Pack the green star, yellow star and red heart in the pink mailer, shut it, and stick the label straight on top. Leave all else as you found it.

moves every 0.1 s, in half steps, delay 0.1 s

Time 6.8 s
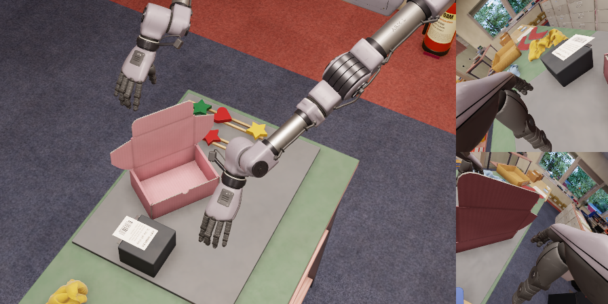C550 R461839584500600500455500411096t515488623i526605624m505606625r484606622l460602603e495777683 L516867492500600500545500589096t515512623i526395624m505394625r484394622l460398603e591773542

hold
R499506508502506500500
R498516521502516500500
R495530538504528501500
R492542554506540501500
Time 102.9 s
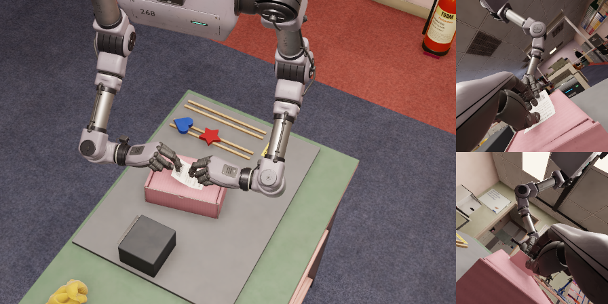C550 R487864537582553478553416496000t515543623i521554625m505554625r488543556l472540551e443797594 L503867533430569517567572484010t515465623i522439625m505439625r489460566l473463560e564793571

L500504502
Lt500506502
Lt500507502
Rt501507497i500494497m500497498 Lt500509503
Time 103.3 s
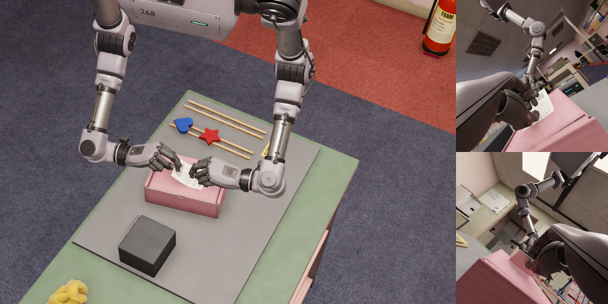C550 R487864537582553478553416496000t515543624i521554625m505553625r488543556l472540551e443797594 L503867532430569517567572483008t515462623i522439625m505439625r489460566l473463560e564793570

Rt500502499i500498499m500499499 Lt499510503
Rt500499500i500501500m500501500 Lt499510503
Lt499511502
Rt500499500i500501500m500502500 Lt499512502
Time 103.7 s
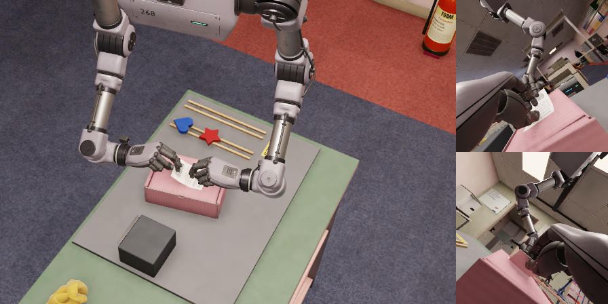C550 R487864537582553478553416496000t515542624i521555625m505554625r488543556l472540551e443797594 L503867533430569517567572483008t515463624i522439625m505439625r489460566l473463560e564793570

Rt500499500i500501500 Lt499513502
Rt500497500i500503500m500503500 Lt499514503
Rt500491500i501506500m500506500r500499503l500499502 Lt499514503
Rt500490500r500497506l501498505 Lt499515503
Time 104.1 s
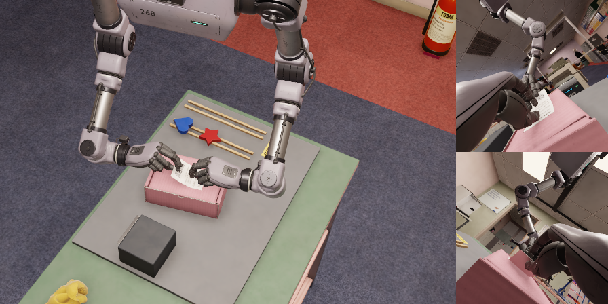C550 R487864537582553478553416496001t515540624i521556625m505556625r488543556l472540551e443797594 L503867533430569517567572483009t515463623i522439625m505439625r489460566l473463560e564793571

Rt500490500r500497507l501497506 Lt499516503
Rt500493501m500502501r500498506l500498505
R490498502500500502500t499496501r500500504l500500504 Lt499517503
R482498503503500506500 Lt498518502
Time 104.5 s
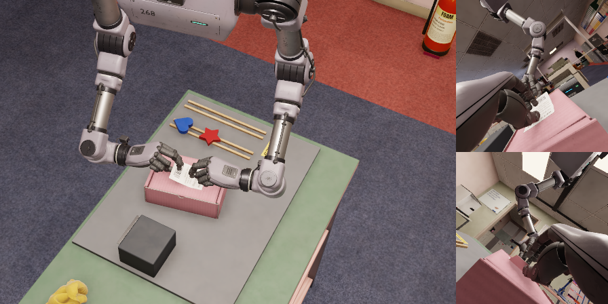C550 R487864537582553478553416496017t516529624i522562625m505561625r489540563l473537557e443797594 L503867533430569517567572484009t516464624i522439625m505439625r489460566l473463560e564793571

R475498507505500507500r500500502
R471496507506502509500t499501500l500500501 Lt498519502
R471496507506502509500t499502500 Lt498519503
R471498507506502509500t499503500 Lt498519503
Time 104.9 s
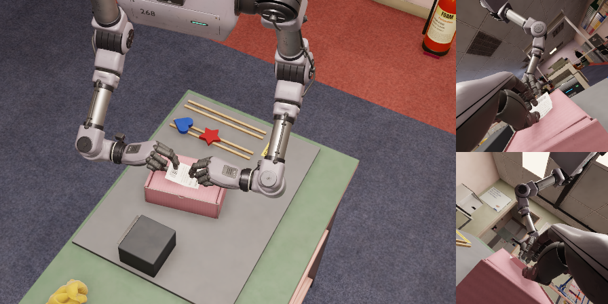C550 R483864538580557479557418493019t515527625i522562625m505562625r489540566l473538559e441796597 L503867532430569517567572484011t515465623i522439625m505439625r489460566l473463560e564793571

R471502507508502511500t500503499 Lt498519503
R473504507511504514500t500504500m500498500 Lt498519503
R474506505511504514500t501502500i500496501m500495500 Lt498519503
R477506506509504515500t501500500i500496500m500495500 Lt498520503
